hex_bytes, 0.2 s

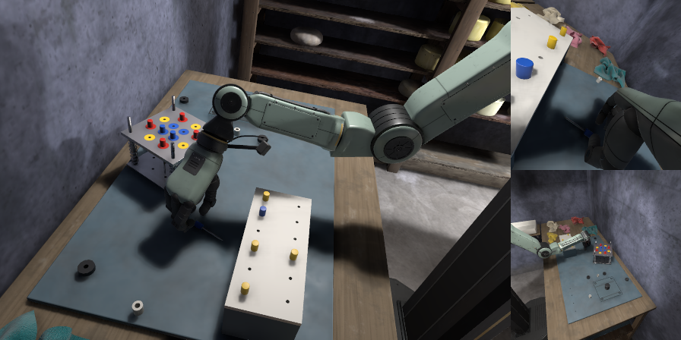R -60 578 483, 1 100 0, -56 1 -83, 11, tips 22 35 129, 24 78 131, 8 52 89, -13 48 80. Base. Camera 1493, 8 66 75, 99 -12 0

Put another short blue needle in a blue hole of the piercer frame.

7FE8058B78027FF7E1E82800800800800800800800800800800800800800800800
